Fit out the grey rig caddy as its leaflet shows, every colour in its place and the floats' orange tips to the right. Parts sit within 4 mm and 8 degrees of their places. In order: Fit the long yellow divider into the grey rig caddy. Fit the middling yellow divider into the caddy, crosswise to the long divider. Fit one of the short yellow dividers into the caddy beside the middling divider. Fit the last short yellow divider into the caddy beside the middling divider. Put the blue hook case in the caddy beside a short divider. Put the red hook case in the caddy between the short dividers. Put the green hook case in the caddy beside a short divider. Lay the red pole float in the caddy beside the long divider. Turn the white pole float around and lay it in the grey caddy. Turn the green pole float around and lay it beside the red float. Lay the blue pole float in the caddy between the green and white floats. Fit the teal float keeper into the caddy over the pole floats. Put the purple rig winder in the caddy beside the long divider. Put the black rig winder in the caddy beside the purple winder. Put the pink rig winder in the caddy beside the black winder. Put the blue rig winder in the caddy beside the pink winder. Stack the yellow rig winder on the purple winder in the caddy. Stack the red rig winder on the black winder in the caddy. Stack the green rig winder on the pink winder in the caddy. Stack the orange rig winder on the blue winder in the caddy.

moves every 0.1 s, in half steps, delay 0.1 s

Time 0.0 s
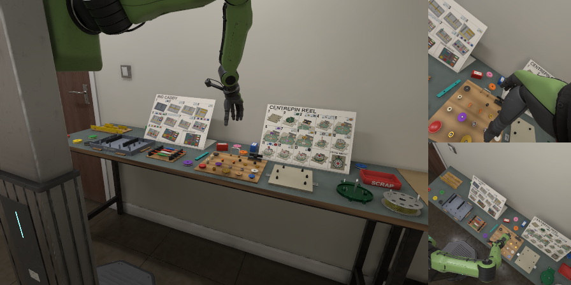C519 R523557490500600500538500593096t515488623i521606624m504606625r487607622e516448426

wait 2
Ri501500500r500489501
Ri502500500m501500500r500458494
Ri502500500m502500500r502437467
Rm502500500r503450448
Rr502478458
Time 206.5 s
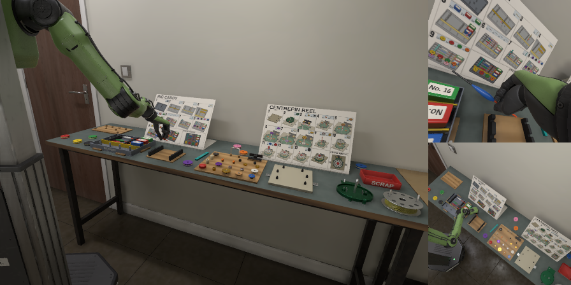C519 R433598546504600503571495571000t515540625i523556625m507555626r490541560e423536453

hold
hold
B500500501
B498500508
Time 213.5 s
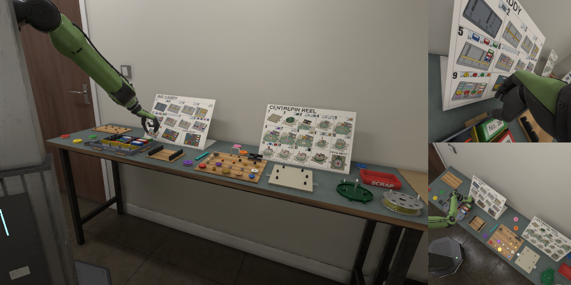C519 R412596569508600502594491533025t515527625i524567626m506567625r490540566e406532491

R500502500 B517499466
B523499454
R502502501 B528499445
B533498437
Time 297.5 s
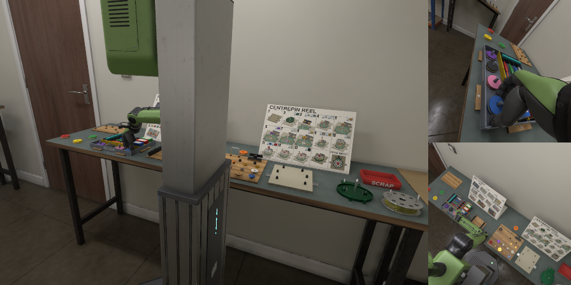C519 R394609528500600501435499576048t515514624i524577625m506578626r490543556e478547482

R500480500502500501500
R502460501504500499500t500499500i500501500m500501500
R502438499507498498500t500502500r500498504
R508434479507492498500t500497500i500506500m500506500r500497506
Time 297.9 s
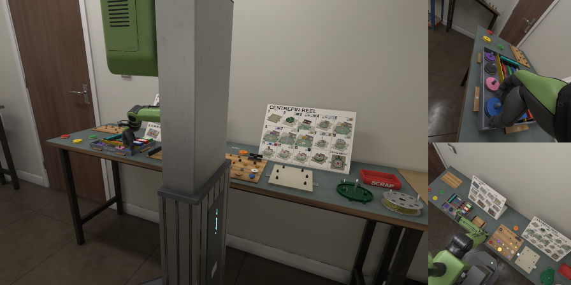C519 R394605528500600503435498576050t515512624i524577625m506578626r490543556e479547483

R516446444505484497500t500497500r500497507
R522472417499480498500r500499506
R521504404494478498500
R517530413492482500500
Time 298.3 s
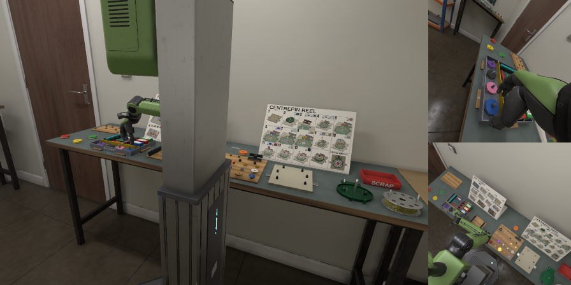C519 R397594519501600506428497570058t514510624i524583625m506583626r490540564e486546481

R510546436491490502500
R504540464493496502500r500500501
R501524484
hold
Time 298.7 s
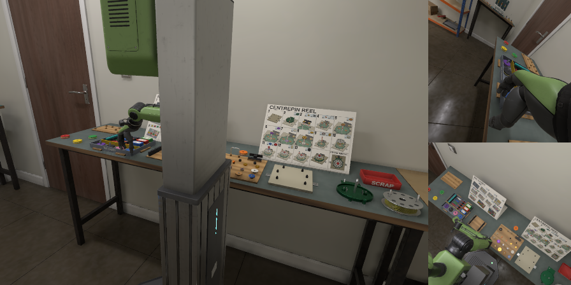C519 R400602506501600501423500563058t514510624i524583625m506584626r490540566e490548471

hold
hold
B503500501
B512500504
B525500509
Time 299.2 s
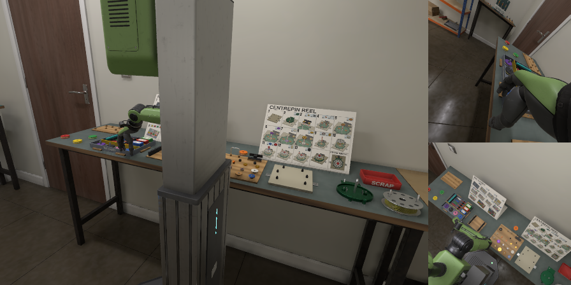C519 R400602505500600500422500563059t514509624i524583625m506584626r490540566e490548471

B539500513
B551501517
B559501520
R496502501500500500500 B565501522
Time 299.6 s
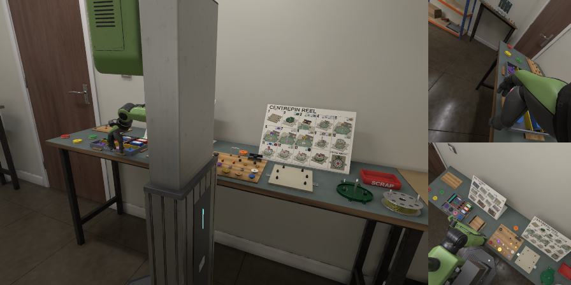C519 R383602508500600500421500561059t514509624i524583625m506584626r490540566e475548476

B567501521
B566501522
B561501521
B554501519
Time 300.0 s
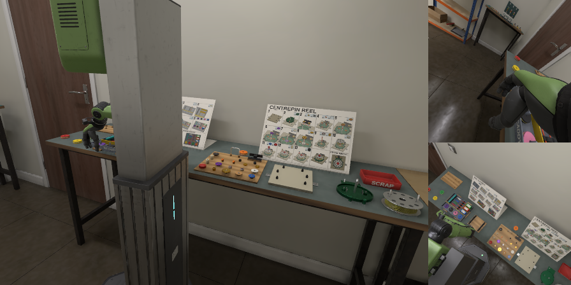C519 R352602511500600500417500556059t514509624i524583625m506584626r490540566e445548485

R504498499 B544501516
B532501511
B519500505
B509500498
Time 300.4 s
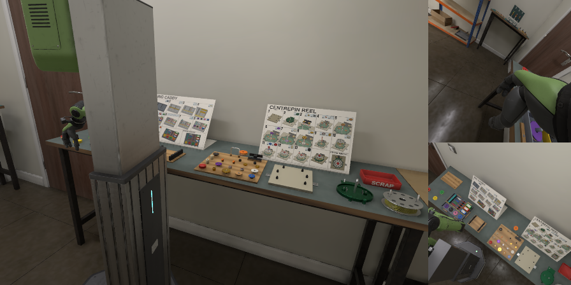C519 R328603512500600500414500552059t514509624i524583625m506584626r490540566e423548490

B511500490
B523500479
B538499467
B550498456
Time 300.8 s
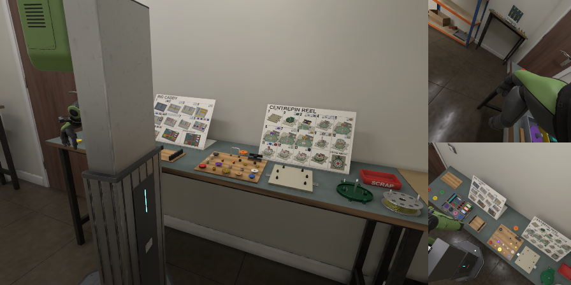C519 R327602514499600500416499554059t514509624i524583625m506584626r490540566e419548491

R493504502 B559498449
B564497445
B567497441
B566496441
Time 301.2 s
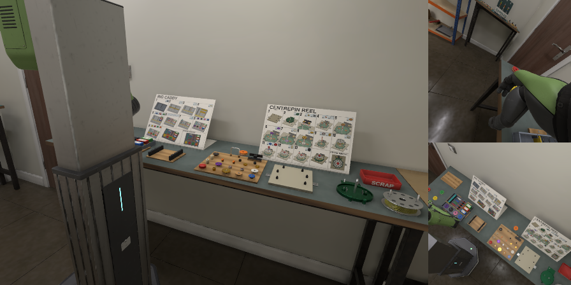C519 R317602532500600500424500564059t514509624i524583625m506584626r490540566e407548496

B563497446
B556497452
B547498461
B535499470
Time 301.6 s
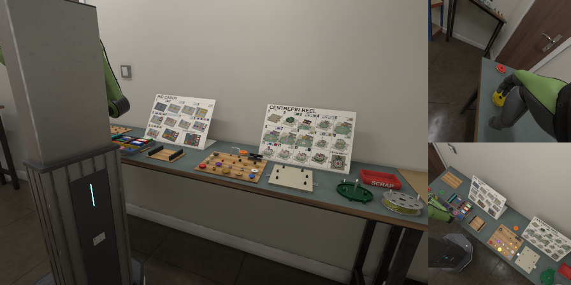C519 R310603552500600500435500576059t514509624i524583625m506584626r490540566e394548503

B522499483
R501498498
hold
hold
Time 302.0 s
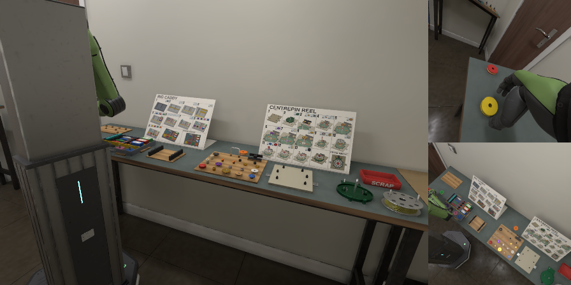C519 R308603561500600500439500580059t514509624i524583625m506584626r490540566e388548506

hold
hold
hold
hold
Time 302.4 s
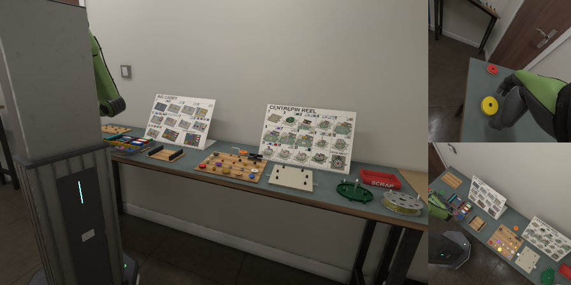C519 R308602560500600500439500579059t514509624i524583625m506584626r490540566e388548506

hold
R494514500500498500500
R485530500500496500500
R485536500500496500500
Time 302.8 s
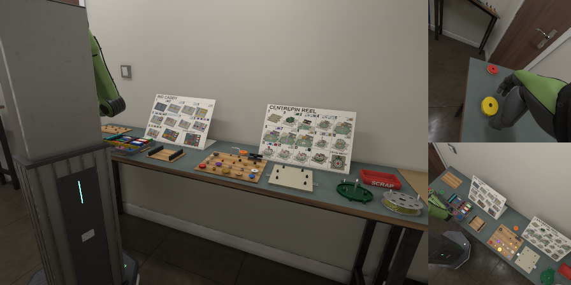C519 R308603561500600500439500579059t514509624i524583625m506584626r490540566e388548506

R494532500500496500500
R500526500
R502520499
R500510500
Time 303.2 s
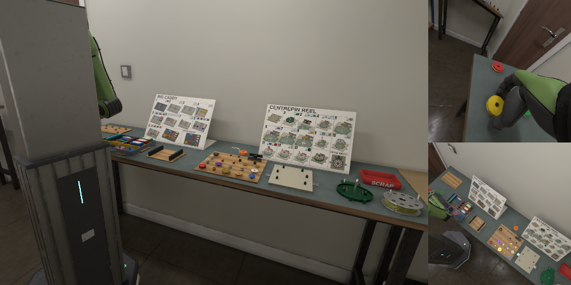C519 R306610561500600500437500578059t514509624i524583625m506584626r490540566e385550505

hold
hold
R500500500
Rt501504500i500496500m500495500
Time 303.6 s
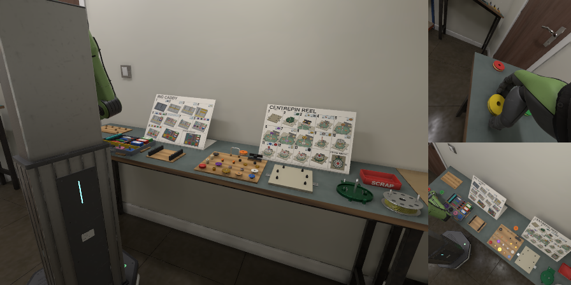C519 R306611561500600500437500577059t514509624i524583625m506584626r490540566e384550505

Rt501505500i500495500
Rt500505500i500495500m500494500
Rt500504500i500495500m500494500
Rt500504500i500495500m500494500
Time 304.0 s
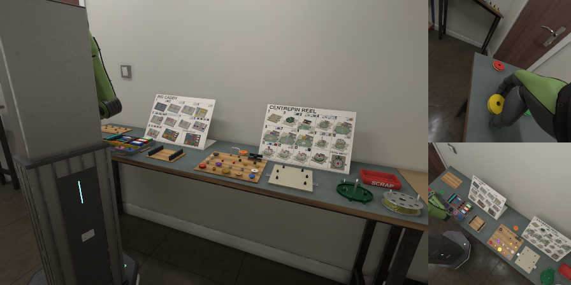C519 R306611561500600500437500577049t515514624i524578625m506578626r490540566e384550505

Rt500504500i500495500m500494500
Rt500499500i500495500m500494500
Rt500501500i500499500m500498499
Rt500509499i499497499m500497498r500500499
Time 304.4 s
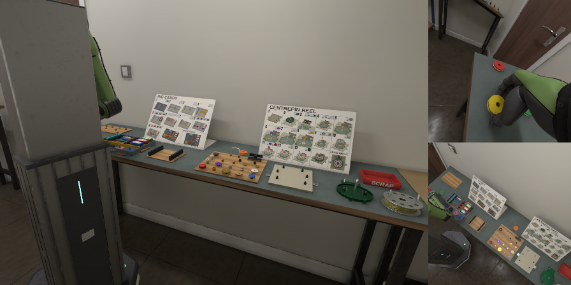C519 R306611561500600500437500577043t515514625i524573626m506572626r490540566e384550505

Rt501517498i499496499m500495498r500500497
Rt501520497i499493499m500493498
R500490500t501518497m500492498r500500497
R501478498t501518496i499490498m500490497r500500497
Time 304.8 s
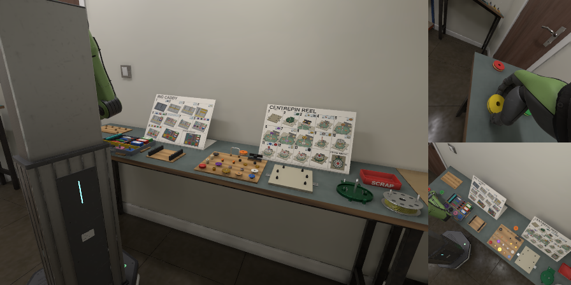C519 R306611561500600500437500578040t515518625i524574625m506573625r490540563e384550505

R507464498
R516456494502500499500r500500497
R535452481
R549456466r500501497
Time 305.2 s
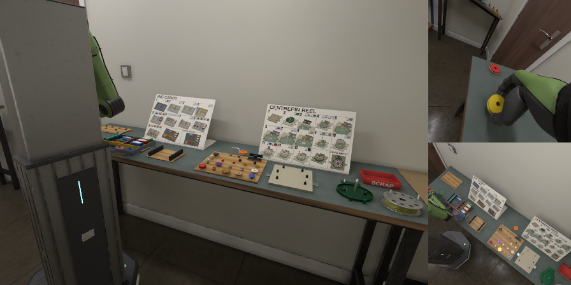C519 R308604560500600501437499578040t515517624i524573625m506573625r490540560e388549505

R551466461
R541478466498500501500
R523490479m500491498r500501498
R507498491
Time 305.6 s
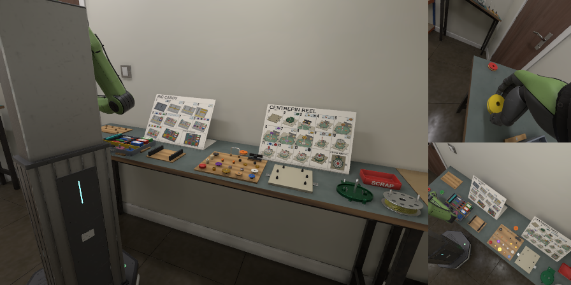C519 R318597553500600501437499578040t515517624i524573625m506573625r490541558e400544503

hold
Rr500501499
B499500499
B491500489
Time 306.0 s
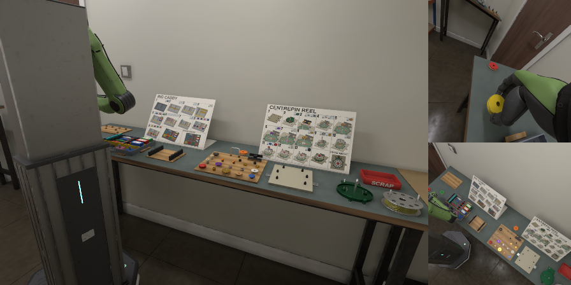C519 R318597553500600501437500578040t515517624i524573625m506573626r490542556e401543503

B478501471
R505498497 B466502451
B462502441
R509496496 B467502449
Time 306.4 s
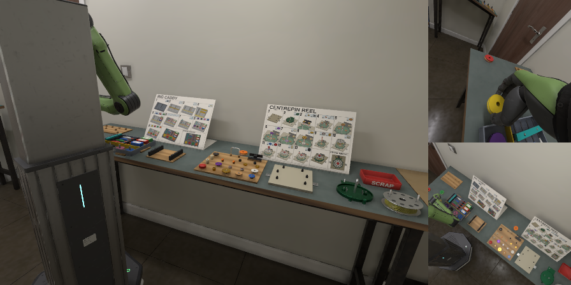C519 R333598550500600500443500582040t515517624i524573625m506573626r490543555e410543496

B481501466
hold
R488504507
hold
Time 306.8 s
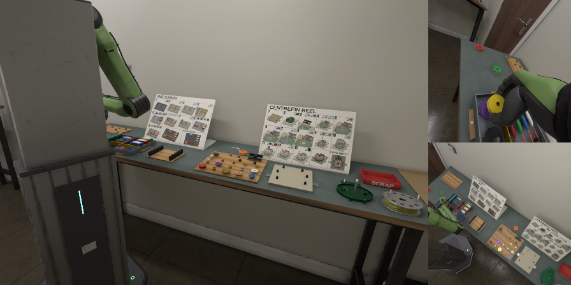C519 R348597547500600501450499586040t515517624i524573625m506573626r490543555e422543485

R501500498
hold
hold
hold
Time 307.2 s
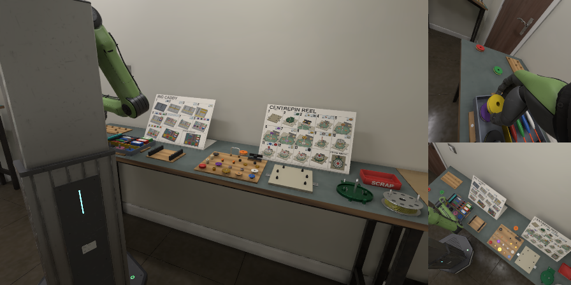C519 R347597547500600501449499586040t515517624i524573625m506573626r490543555e421543485

hold
hold
hold
R502510499
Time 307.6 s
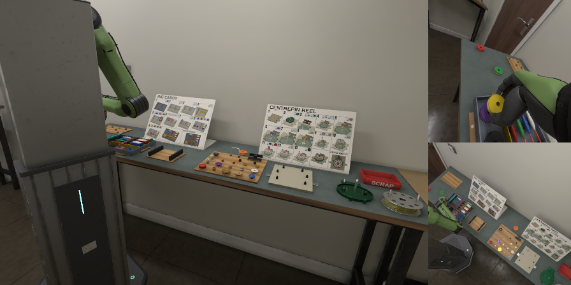C519 R347597547500600500449500586040t515517624i524573625m506573626r490543555e421543485

R504520499
R504522501
R502518501
R500514500500500500500
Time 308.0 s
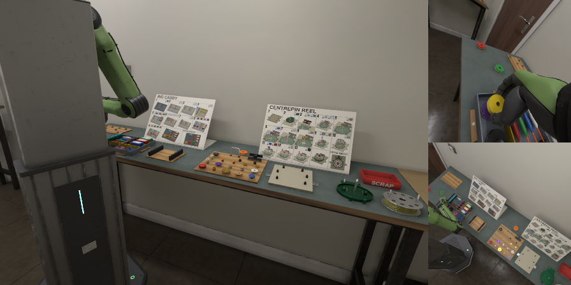C519 R347601547500600500449500586040t515517624i524573625m506573626r490543555e421543485

R501512498
R500510500
R500508500500500500500
hold
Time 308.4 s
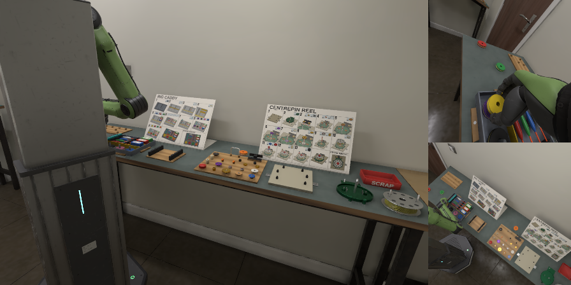C519 R347603547500600500449500586040t515517624i524573625m506573626r490543555e421544484

R500502500
hold
hold
R500506500
R500512500
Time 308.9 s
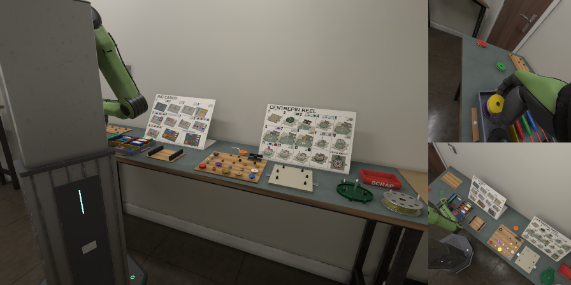C519 R347604547500600500449500586040t515517624i524573625m506573626r490543555e420544484

R498514499
R498510499500498500500
hold
R500502500500500500500
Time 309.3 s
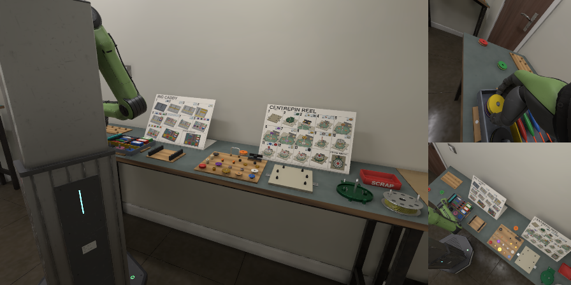C519 R347606547500600500448500586040t515517624i524573625m506573626r490543555e420544484

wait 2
Rt500514498i500493499m500493498
Rt500505500i500498500m500498500
Rt500499500i500501500m500501500
Rt500498500i499502500m500502500
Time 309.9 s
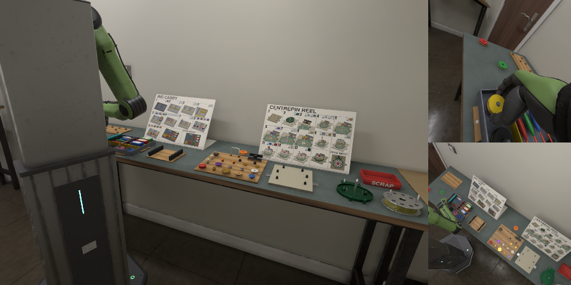C519 R347606547500600499448500586041t515517624i524573625m506573626r490543555e419545484

Rt500497500i500503500m500503500
Rt500497500i500504500m500504500
Rm500505500r500500501
Rt500500499r500499505
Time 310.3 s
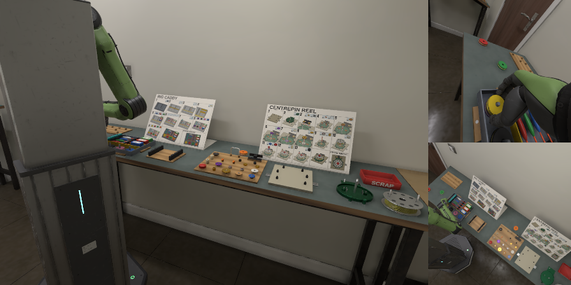C519 R347606547500600499448500586048t515514624i524577626m506576626r490543555e419545484

R500498500t500501500i500502500
R500486500r500499504
R499474502r500499502
R491466518503500497500r500499502
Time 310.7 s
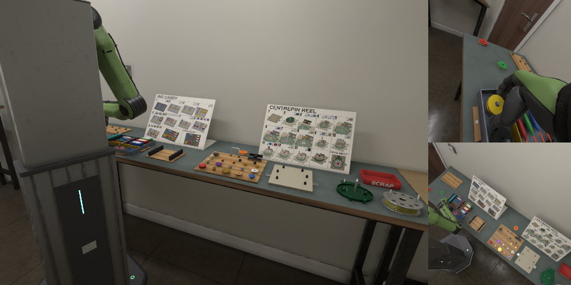C519 R347605547500600500448500586050t515514624i524579625m506580626r490542560e420544484

R479464538506498495500t500496500i500504500m500504500r500499503
R456478558506498493500r500499504
R440496570506498495500r500500503
R427508573503498497500r500500502
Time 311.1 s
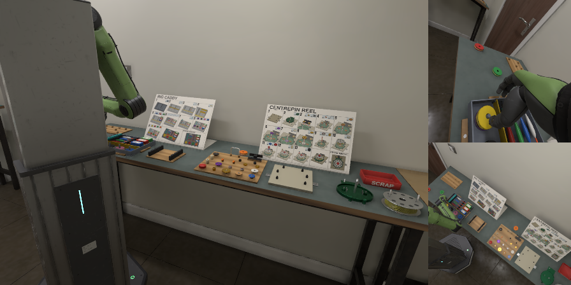C519 R343599554503600503448499585056t515511624i524582625m506583626r490540564e416546489

R424512570i500501500
R420512562500496500500
R415510557
R411506549498494501500
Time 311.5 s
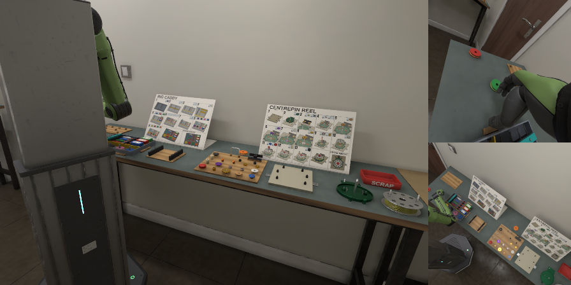C519 R328601568504600504446499584058t515510624i524583625m506584626r490540566e396550498

R406504544498492501500
R404500537498490501500
R404496531497490503500
R402494524499490504500
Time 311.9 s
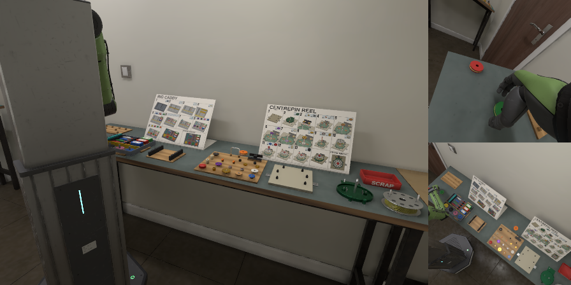C519 R309603577504600502442500581058t515510624i524584625m506584626r490540566e376549507

R401492519499488504500
R401492513497486503500
R403492505497486503500
R419500500499488504500
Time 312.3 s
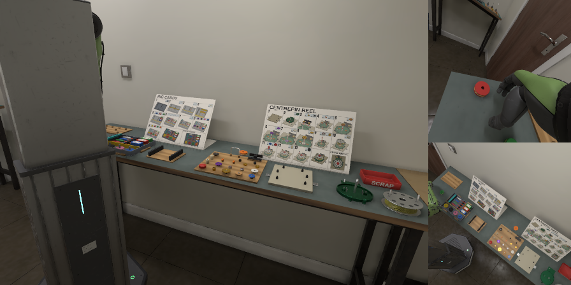C519 R289601581501600500435501576058t515510624i524584625m506584626r490540566e358543513

R442508498499490502500
R470510496
hold
hold
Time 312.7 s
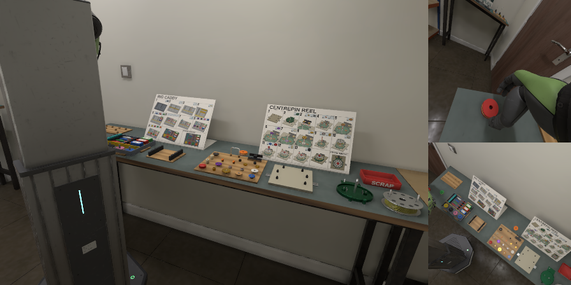C519 R276602581500600500430501572058t515510624i524584625m506584626r490540566e347537517

hold
R500518500
R498536499
R498540499
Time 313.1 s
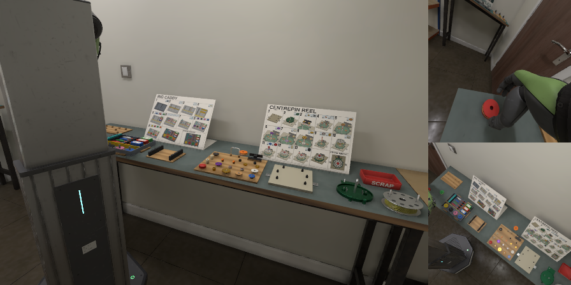C519 R276603581500600500430500572058t515510624i524584625m506584626r490540566e347537517

R498530499
R500522500
R500516500
R500508500
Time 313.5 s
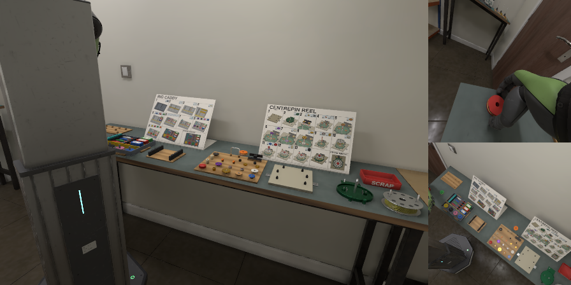C519 R276610580500600499430501572058t515510624i524584625m506584626r490540566e344535519

hold
hold
Rt500504500i500496500m500495500
Rt500505500i500495500
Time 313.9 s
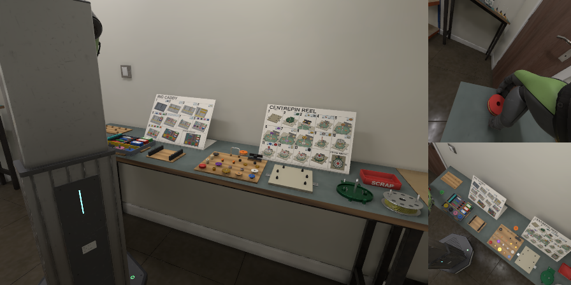C519 R275611581500600499430500571058t515510624i524584625m506584626r490540566e344534519

Rt500505500i500495500m500494500
Rt500504500i500495500m500494500
Rt500504500i500495500m500494500
Rt500504500i500495500m500494500
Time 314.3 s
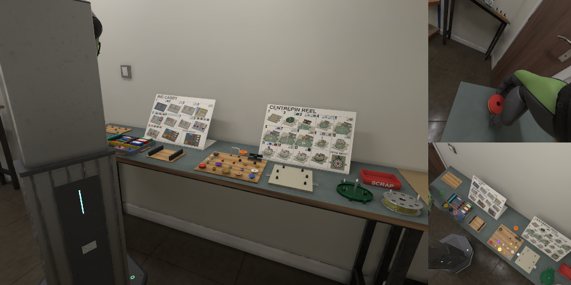C519 R276611581500600499430500571046t515516624i524577626m506576626r490540566e344534519

Rt500499500i500495500m500497500
Rt500500499i500499500
Rt500508499i499498499m500496498
Rt501516498i499496499m500494498r500500497
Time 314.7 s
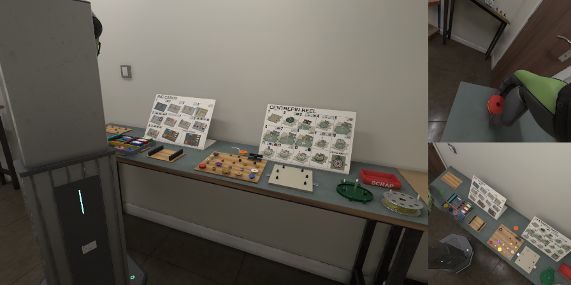C519 R276611581500600499430500571044t515515624i524574626m506574626r490540566e344534519

Rt501520497i499492498m500492497
R500492500t501518497r500500497
R500482500i499491499m499490498r500500497
R503466505
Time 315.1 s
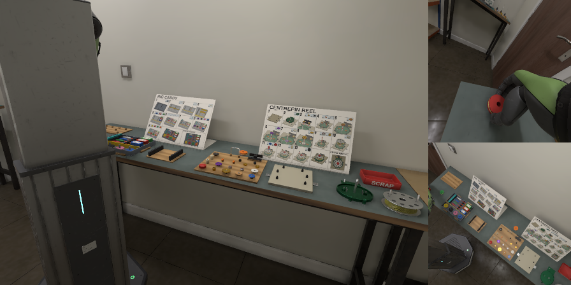C519 R276610581500600499430500572040t515518624i524573625m507574625r490540562e344534519

R512456510502502499500r500500497
R541458518502506499500t501515498i500493499m500492498r500501497
R572468523503512497500t501513498i500495499m500493498
R598480522506514495500t501514498i500494499r500501498
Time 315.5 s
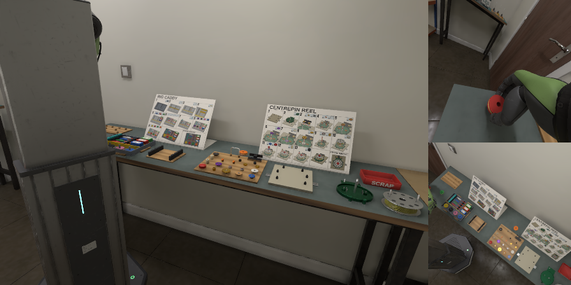C519 R281603583501600501432500574040t515517624i524573626m506573626r490541559e349538517

R606488516506514495500t501516497m500492497r500501498
R608496508506514493500t501518497i499492498m500491497
R607498504506512493500r500501499
R607498497508510494500r500501499
